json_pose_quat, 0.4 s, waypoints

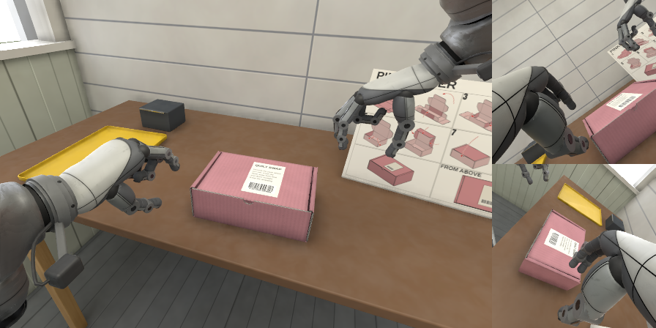R 608 -281 193, 0 0 -100, 6 100 0, 64, tips 12 10 134, 26 91 136, 7 91 135, -11 44 72. L 402 16 152, 70 -10 -71, -70 10 -71, 31, tips 13 -18 134, 16 -83 135, 7 -47 80, -11 -44 71. Base. Camera 122 -234 411, 79 31 -52, 38 -92 3
{"right": {"position": [0.608, -0.281, 0.193], "rotation": [0.001, 0.029, 1.000, 0.002], "gripper": 0.064, "thumb": [0.012, 0.010, 0.134], "index": [0.026, 0.091, 0.136], "middle": [0.007, 0.091, 0.135], "ring": [-0.011, 0.044, 0.072]}, "left": {"position": [0.402, 0.016, 0.152], "rotation": [0.250, -0.606, 0.697, -0.290], "gripper": 0.031, "thumb": [0.013, -0.018, 0.134], "index": [0.016, -0.083, 0.135], "middle": [0.007, -0.047, 0.080], "ring": [-0.011, -0.044, 0.071]}, "base": [0.000, 0.000, 0.000]}

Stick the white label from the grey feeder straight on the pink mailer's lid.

{"right": {"position": [0.609, -0.283, 0.193], "rotation": [0.000, 0.029, 1.000, 0.000], "thumb": [0.012, 0.011, 0.134], "index": [0.026, 0.090, 0.136]}}
